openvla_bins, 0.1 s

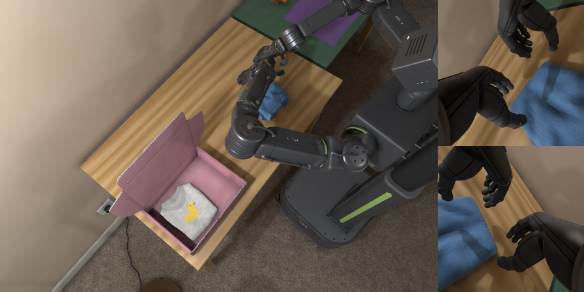R 185 -315 1265, 14 43 89, -93 -24 26, 36, tips 13 15 104, 18 63 105, 3 64 105, -11 64 102, -23 66 92. L 127 -235 1234, 8 47 88, 46 77 -45, 50, tips 13 -8 105, 17 -71 106, 3 -71 105, -11 -69 102, -23 -70 92. Base. Camera 1116, -4 -40 -92

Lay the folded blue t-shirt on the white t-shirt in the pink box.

126 131 128 127 130 129 113 128 128 128 128 128 128 128 128 128 128 128 128 128 128 128 125 128 129 127 131 132 135 128 127 128 128 129 128 128 129 128 128 129 128 128 129 128 128 128 128
